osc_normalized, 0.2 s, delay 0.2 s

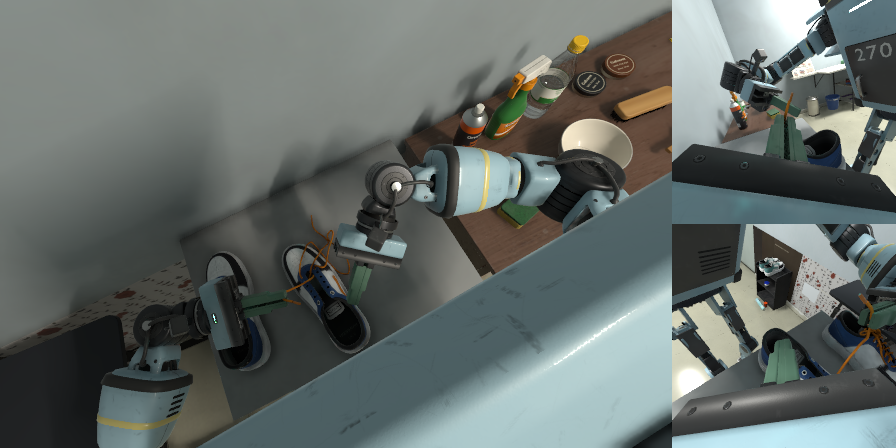R 382 -51 169, -46 73 -50, 66 66 36, 0. L 449 53 205, -42 -91 1, -82 37 -45, 3. Base. Camera 307 -37 744, 33 -11 -94, -59 -80 -11

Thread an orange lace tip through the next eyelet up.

[0.006, -0.018, 0.020, -0.215, 0.006, -0.087, 1.00, 0.130, 0.104, 0.132, 0.025, 0.146, 0.154, 0.89, 0.000, 0.000, 0.000]
